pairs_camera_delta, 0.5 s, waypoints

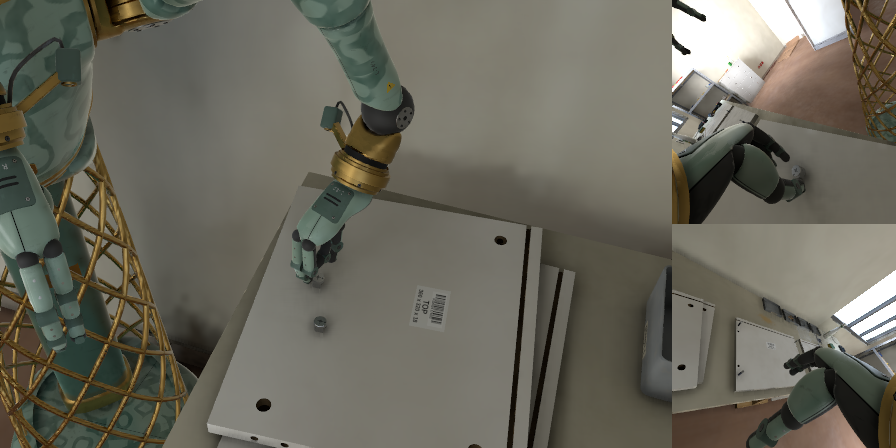R -218 48 602, -2 68 73, 45 66 -61, 81, tips 13 -10 103, 18 89 104, 3 90 105. L -19 47 899, -1 69 73, 64 -56 54, 17, tips 12 -19 105, 13 -60 105, 5 -37 62. Camera 754, 2 -69 -73

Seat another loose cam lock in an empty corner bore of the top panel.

R: position x=+1 y=+0 z=+0 | L: position x=-1 y=+12 z=+10 rotation rx=-0.1 ry=+0.0 rz=+0.0 grip=-1 thumb thumb_x=+0 thumb_y=+0 thumb_z=+0 index index_x=+0 index_y=-1 index_z=+0 middle middle_x=+0 middle_y=+0 middle_z=+0
